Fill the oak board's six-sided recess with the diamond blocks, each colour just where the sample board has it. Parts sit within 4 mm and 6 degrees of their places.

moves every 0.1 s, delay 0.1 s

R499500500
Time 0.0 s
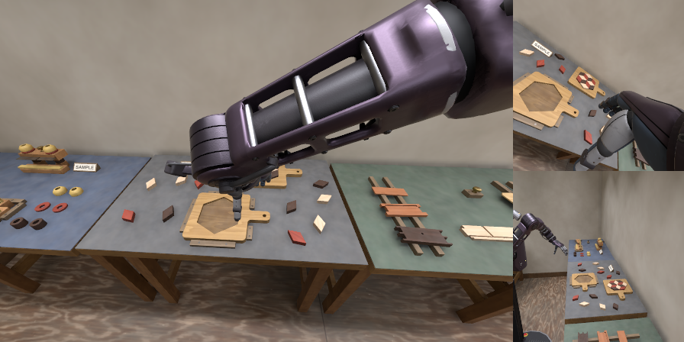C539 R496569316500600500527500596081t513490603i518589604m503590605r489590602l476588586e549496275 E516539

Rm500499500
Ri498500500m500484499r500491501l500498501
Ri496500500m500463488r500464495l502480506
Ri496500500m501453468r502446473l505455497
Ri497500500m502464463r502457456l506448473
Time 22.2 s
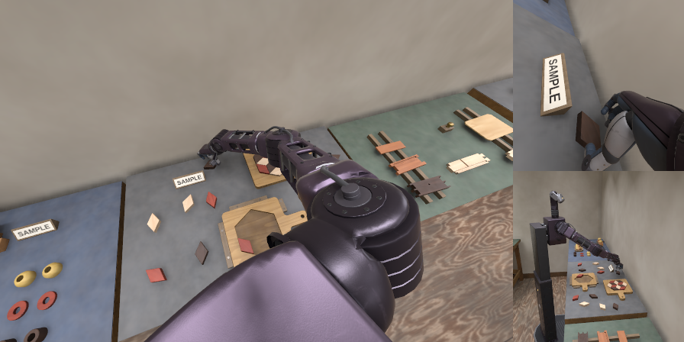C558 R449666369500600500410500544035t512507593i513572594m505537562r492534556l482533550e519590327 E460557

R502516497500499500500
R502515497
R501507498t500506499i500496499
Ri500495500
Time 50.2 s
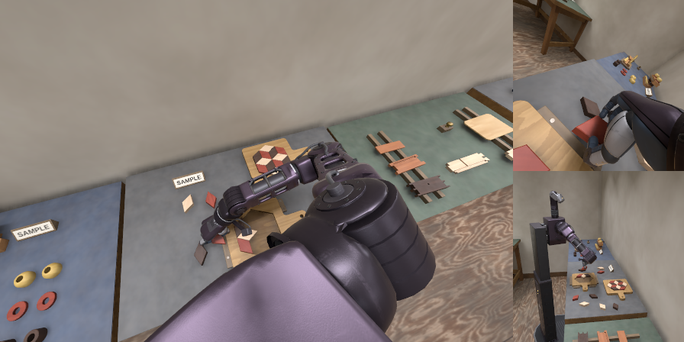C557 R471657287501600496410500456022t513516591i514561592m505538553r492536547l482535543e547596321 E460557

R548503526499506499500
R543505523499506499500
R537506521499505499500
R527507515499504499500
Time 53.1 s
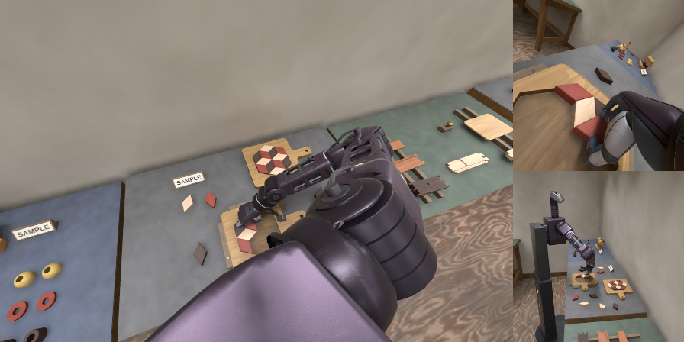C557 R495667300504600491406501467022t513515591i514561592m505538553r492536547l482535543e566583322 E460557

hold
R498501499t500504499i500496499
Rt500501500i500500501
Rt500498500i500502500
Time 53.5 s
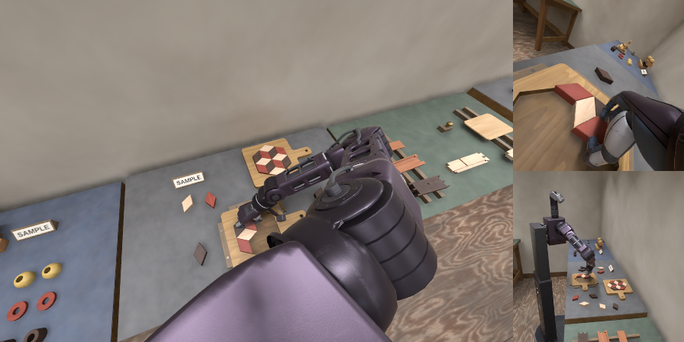C557 R495667300504600492406501467022t513515591i514561592m505538553r492536547l482535543e566583322 E460557

R498499498t499495500i499505500
R498494499t499491502i499511502m500499502r500500501l500500501
R498489498m500499505r500499504l501497503
R494485496500499500500t500496501m500498506r500499503l500499503
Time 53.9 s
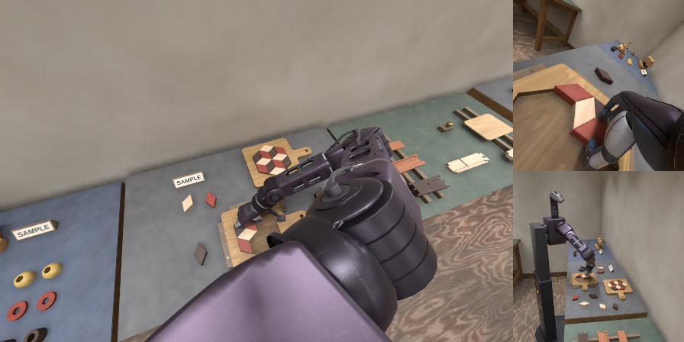C557 R495667300503600491406500467029t513510592i513566593m505538553r492536547l482535543e566583322 E460557

R487486491500497500500m500499506r500499505l500498505
R474488485501493501500t500501500m500500504r500499504
R463491477502490501500t500501500m500501503r500499504l501499503
R455495473503487501500e461524505
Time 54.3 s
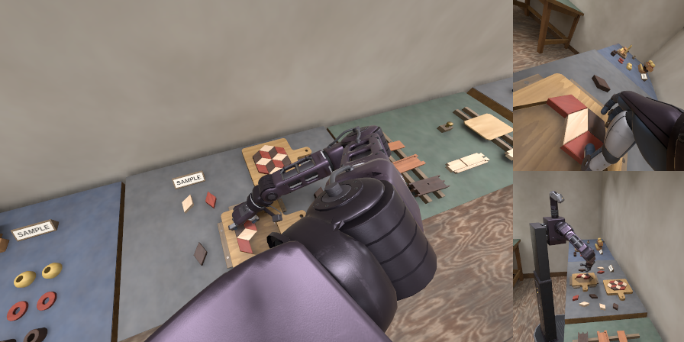C557 R489661296503600492407500462035t513506593i513572594m505536560r492534553l482533548e564584322 E460557

R451498471503485501500l500500501
R450502470503484502500l500500501
R452504470503485502500
R457507473502486502500
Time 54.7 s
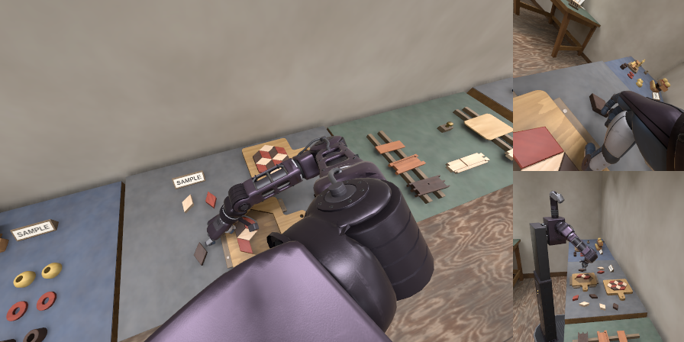C557 R471660285502600496417500444035t513507593i513572594m505537562r492534555l482532550e546594323 E460557

R463508477502488502500
R473510483502490501500
R484509490501494501500
R493507494500497501500
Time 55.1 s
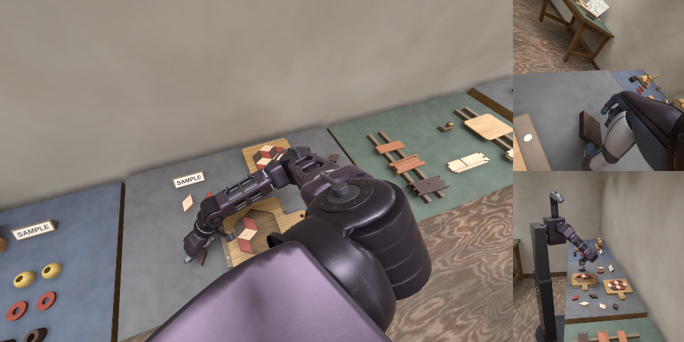C557 R456663276501600500428500431035t513507593i513572594m505537562r492534555l482532550e528600320 E460557

R497504497
hold
hold
hold
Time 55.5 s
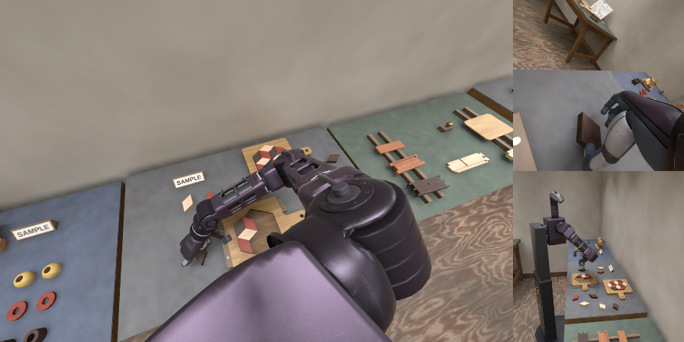C557 R454666275500600500430500429035t513507593i513572594m505537562r492534555l482532550e525601319 E460557

R500509500t500506497i500495497
R500516501
R499515500
R499508499500499500500t501505500i501495500
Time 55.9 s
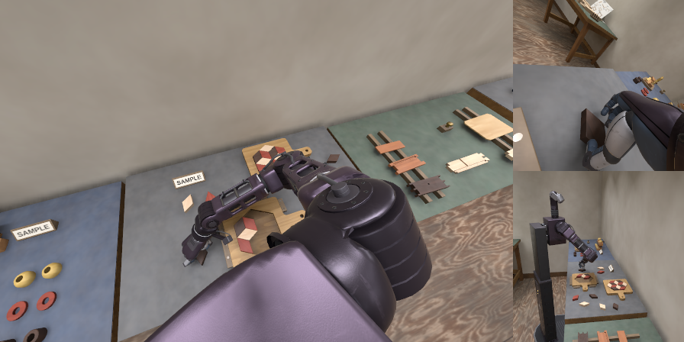C557 R454670275500600500430500429027t513512591i513567591m505537562r492534555l482532550e525602318 E460557

Rt501504500i501495500
Ri501495500
Ri500495500
Rt500498500i500499500
Rt499501500i500497499m500500499l500500499
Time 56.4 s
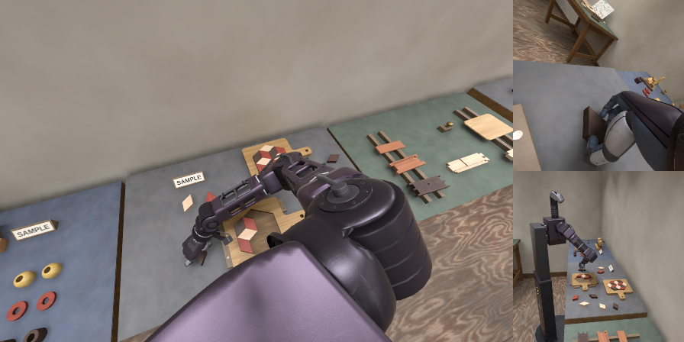C557 R454671275500600500430500428022t514515591i514562592m505537562r492534555l482532550e525603318 E460557

Rm500500497r500500498l500500498
Rt500504499i501495499l501500498
R500499500t501504499m500500497r500500497l501500498
R500495500t501505499i501494499m500500497
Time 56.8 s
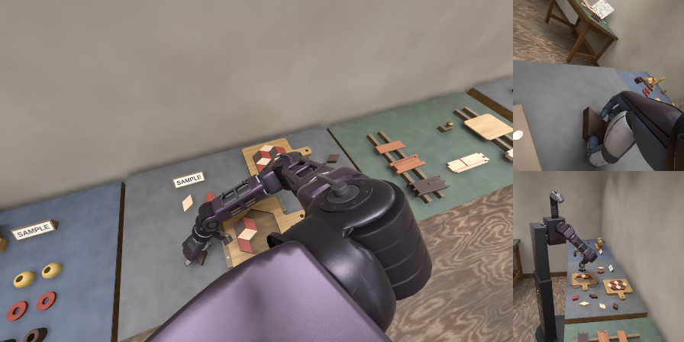C557 R454671275500600500430500428021t513515591i514562591m505537559r492534553l482532548e525603318 E460557

R502489500500501500500i501493498r500500498l500501498
R510481501500503499500t500506499i501492498m500500497r500500498
R520476503500505499500t500507498i501492497r500500498l500500498
R534476505499509499500
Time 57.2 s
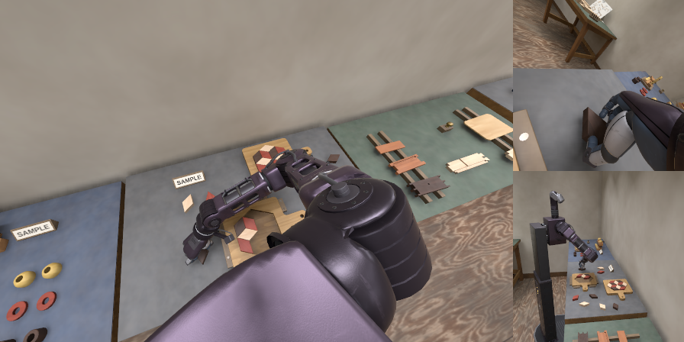C557 R457665276501600500428500430021t514515591i514561592m505537556r492533551l482533546e527601319 E460557

R545480507499512499500t500508497i501492497m500500498r500501498l500501498
R552486508498514499500
R553491509498514499500
R554496509498514498500t500508498m500501499r499501499l500501499
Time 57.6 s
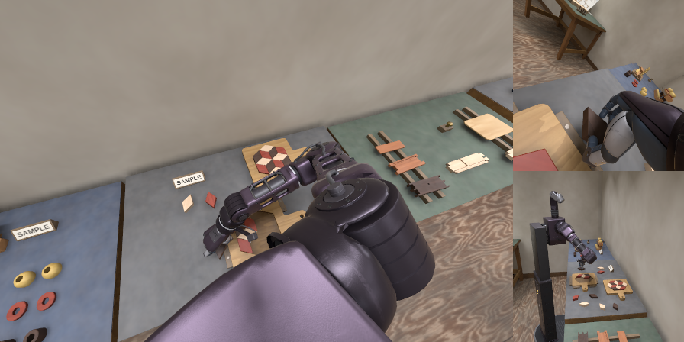C557 R475658279501600498418500443021t514516591i514561592m505537554r492534549l482534544e547596321 E460557

R552500509498514498500
R548504508498513499500
R541506507498511499500r500501499
R529508505499508499500
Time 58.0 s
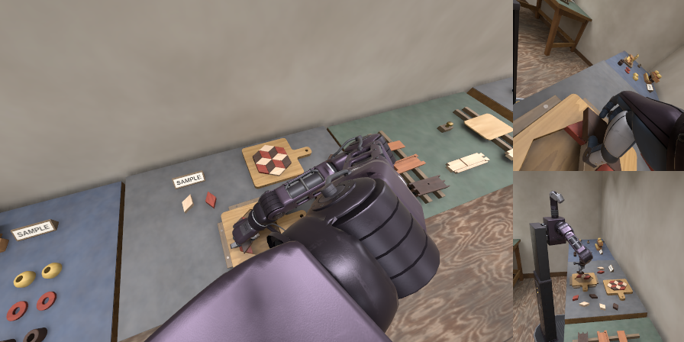C557 R495658283502600495408500460022t514515591i514561592m505538553r491535548l482535543e568586318 E460557

R517508503500505499500
R508507501500503499500
R502504501
hold
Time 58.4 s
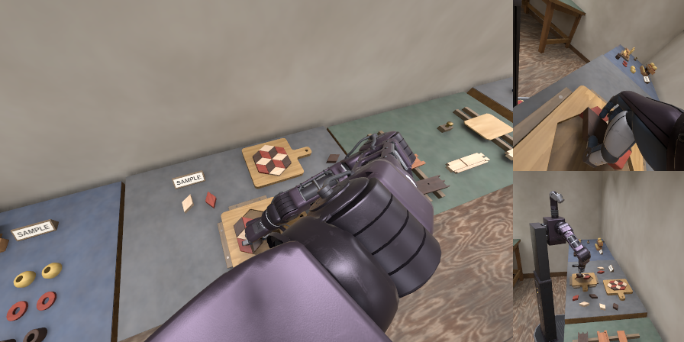C557 R502661284503600494406500466022t514515591i514561592m505538553r492536547l482535543e574582316 E460557

hold
hold
R499507499500499500500
R498514499501498501500
R498514500
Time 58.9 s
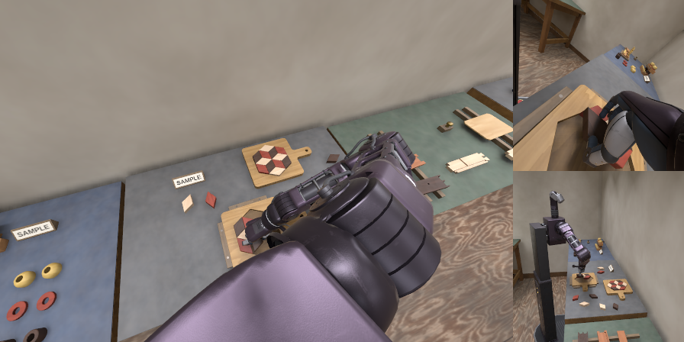C557 R502662285503600494406500466022t514515591i514561592m505538553r492536547l482535543e574582316 E460557

R497510499
R495505499
R494503499
R495501499
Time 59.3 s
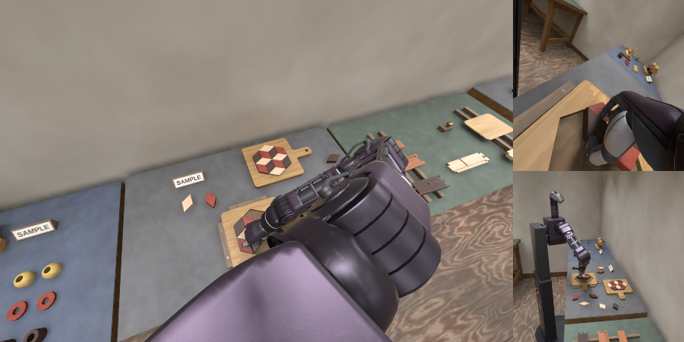C557 R501667284502600494407500464022t514515591i514561592m505538553r492536547l482535543e572585315 E460557

hold
hold
R498500499t500504499i501496499
R498501499t500501500i500499500
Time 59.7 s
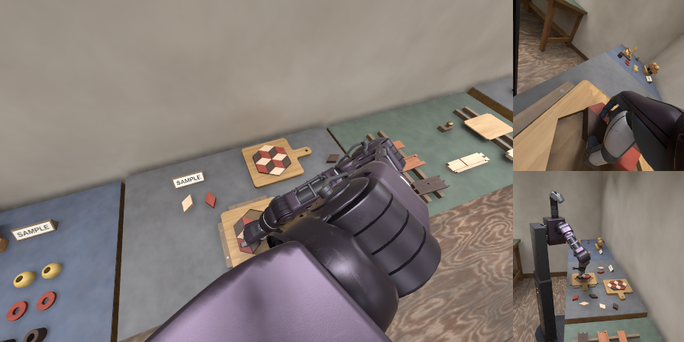C557 R500667284502600495407500464022t514515591i514561592m505538553r492536547l482535543e572586315 E460557

Rt500498500i500502500
R499499499t499496500i499505500
R499494499t499492501i499511502m500499502r500500501l500500501
R499489500m500499505r500499504l500499503
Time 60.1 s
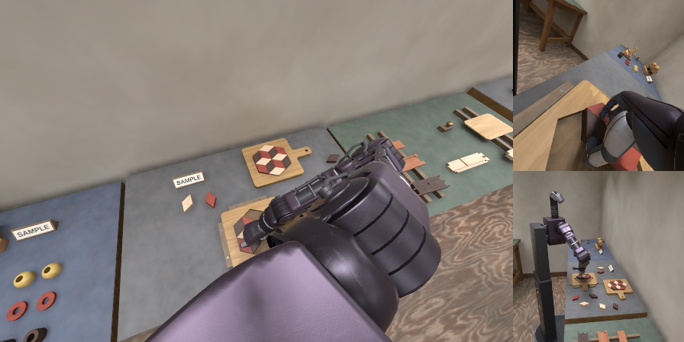C557 R500667284502600495407500464025t514513591i514563592m505538553r492536547l482535543e572586315 E460557

R494487503500501500500m500498506r500499503
R486488507500504500500m500499506r500497503l500498504
R475490513500508500500m500500504r500498503l500500503
R464491518501512500500m500501503
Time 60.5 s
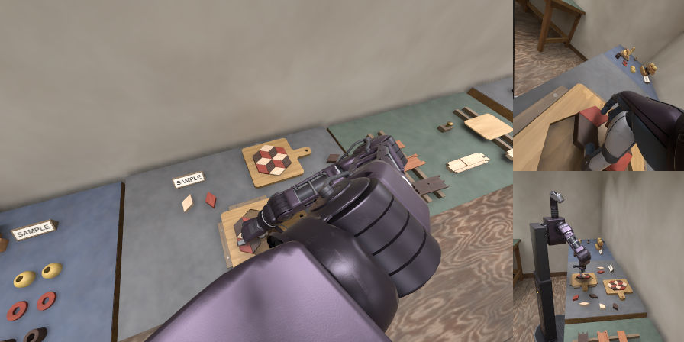C557 R498662286502600495406500466035t513507593i513572594m505536559r492534551l482534546e572585316 E460557

R457494522501516500500r500500502l501500501
R454496524501519500500l500500501
R453498526501520500500r500500501e473524497
R452498526502520500500l500500501e469525497
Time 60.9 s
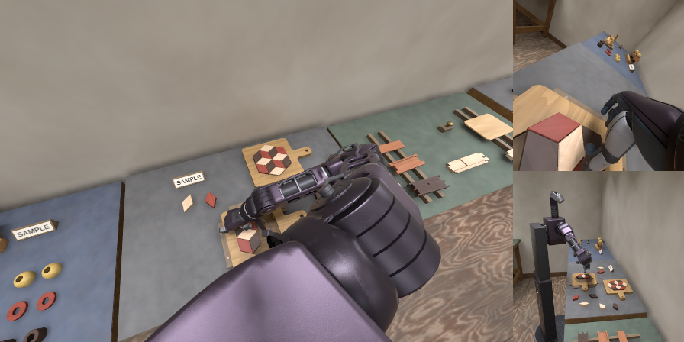C557 R482660294501600495401500487035t513507593i513572594m505537562r492533554l482533549e565593316 E460557

R453500525502520500500r500501502l501499501e466525495
R453501524502520500500
R453502524502520500500
R452502525502520500500
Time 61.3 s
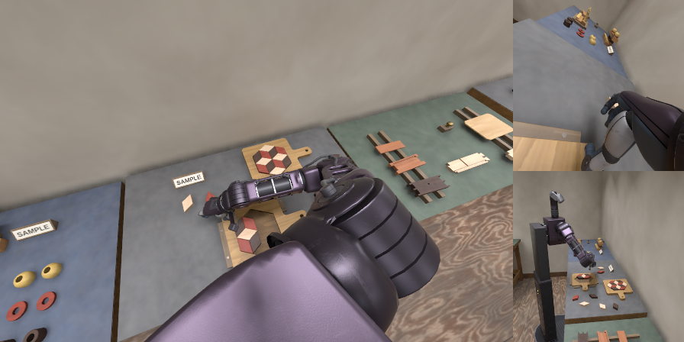C557 R463660304500600497401501515035t513507593i513572594m505537562r492533555l482533550e551603314 E460557

R453504525502519500500
R454505524502519500500
R459507521502518500500
R464507518502516500500
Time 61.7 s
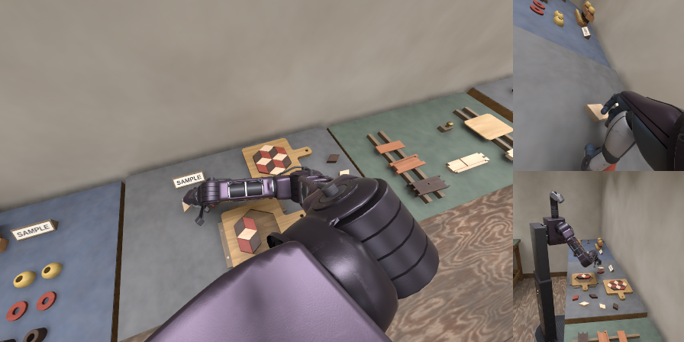C557 R444661315500600498409500541035t513507593i513572594m505537562r492534556l482533550e532610309 E460557

R474508513501511500500
R484507508501507500500
R493505504501504500500
R497503500
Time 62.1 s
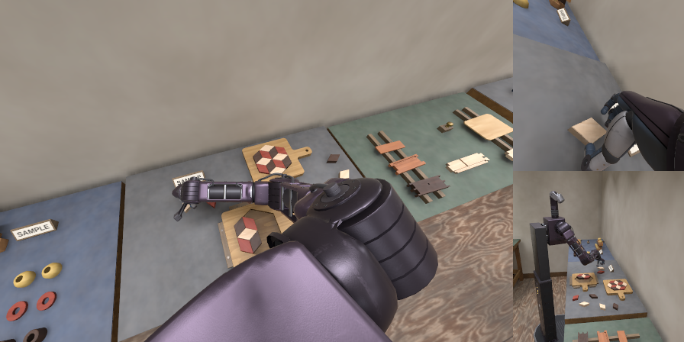C557 R433665321500600499417500556035t513507593i513572594m505537562r492534556l482533550e520612305 E460557

hold
hold
R500500499
hold
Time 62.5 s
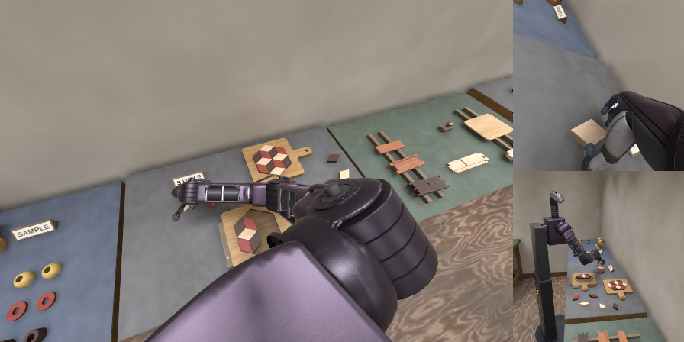C557 R432665321500600500418500558035t513507593i513572594m505537562r492534556l482533550e518613304 E460557

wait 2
R500509499t500505499i500495498
R500516499t500506498
R500515499
R499508499t500503499i500497499
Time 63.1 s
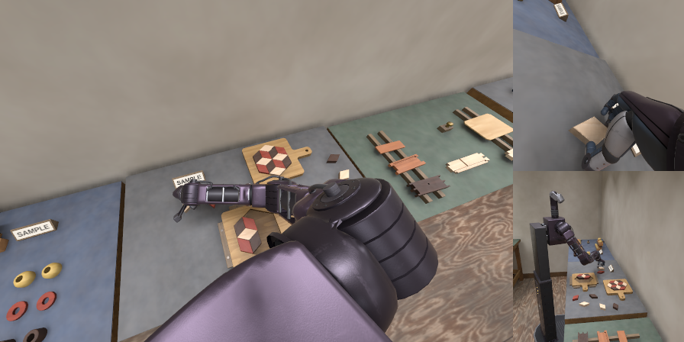C557 R432669321500600500418500558030t513510592i513568592m505537562r492534556l482533550e518613303 E460557

Rt501505500i501495500
Rt501505500i501495500
Ri501495500
Rt500499500i500497500
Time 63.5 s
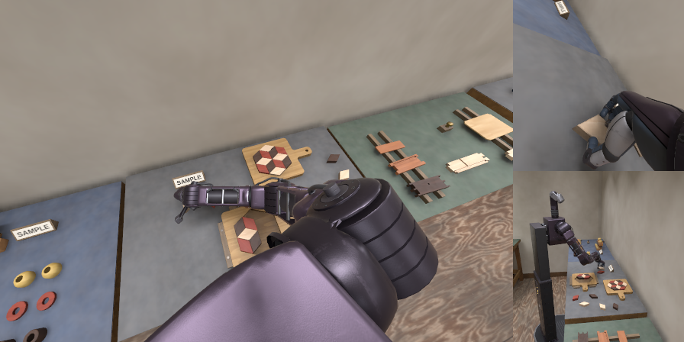C557 R432671321500600500418500558022t514515591i514563592m505537562r492534556l482533550e518614303 E460557

Rt499499499i500498499r500500499
Rt499502499i500496499m500500498r500500498l500500498
Rt500503499m500500497r500500497
R500499499t501505499i501495499l500500498
